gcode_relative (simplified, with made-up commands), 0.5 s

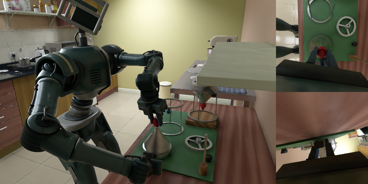R 444 -166 25, -11 86 -50, -99 -12 1, 20. L 432 -76 159, 7 35 -93, 98 -21 -1, 29. Base. Camera 669 -773 533, -40 86 -31, 91 41 -3

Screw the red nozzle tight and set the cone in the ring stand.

T1 G91 G1 X0.0 Y0.0 Z0.0 A0.0 B0.0 C0.0 S0.3
T2 G91 G1 X1.5 Y5.7 Z-9.7 A-2.3 B0.4 C0.0 S22.5
